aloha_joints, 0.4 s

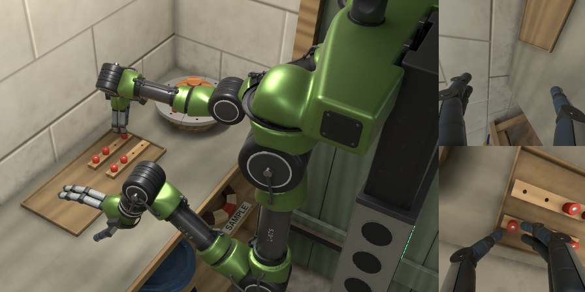R joints -15 46 49 -40 -89 -100, 729 -121 66, 0 0 -100, -40 92 0, 29, tips 0 -24 146, 12 23 147, -12 22 146. L joints 11 -8 139 0 -108 0, 510 307 179, 87 18 -46, -45 -9 -89, 126, tips 0 75 145, 12 -74 147, -12 -74 147. Torso joints 547. Base. Camera -177 935 1180, 35 -67 -65, -86 -50 4
[0.193, -0.141, 2.417, -0.005, -1.879, 0.005, 1.00, 0.000, 0.075, 0.145, 0.012, -0.074, 0.147, -0.012, -0.074, 0.147, -0.260, 0.803, 0.862, -0.690, -1.548, -1.750, 0.23, 0.000, -0.024, 0.146, 0.012, 0.023, 0.147, -0.012, 0.022, 0.146, 0.547, 0.000, 0.000, 0.000]

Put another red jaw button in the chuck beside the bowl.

[0.193, -0.141, 2.417, -0.005, -1.879, 0.005, 1.00, 0.000, 0.075, 0.145, 0.012, -0.074, 0.147, -0.012, -0.074, 0.147, -0.259, 0.807, 0.805, -0.692, -1.507, -1.717, 0.23, 0.000, -0.024, 0.146, 0.012, 0.023, 0.147, -0.012, 0.022, 0.146, 0.548, 0.000, 0.000, 0.000]
